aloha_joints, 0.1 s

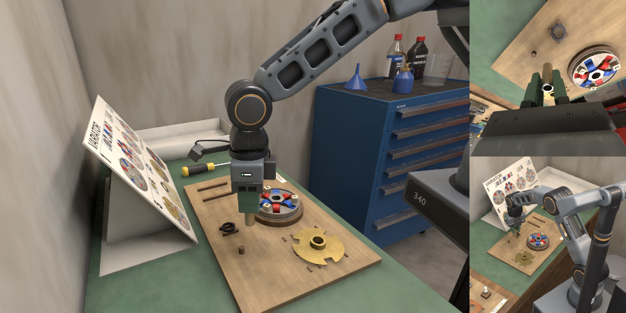R joints 0 39 87 0 54 12, 578 -1 111, 1 -1 -100, -21 -98 0, 19. Torso joints 531. Camera 632 417 403, -7 -90 -42, -99 10 -5
[0.000, 0.673, 1.525, -0.007, 0.938, 0.212, 0.21, 0.531]

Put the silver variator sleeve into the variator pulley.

[0.081, 0.590, 1.665, -0.005, 0.880, 0.001, 0.14, 0.531]
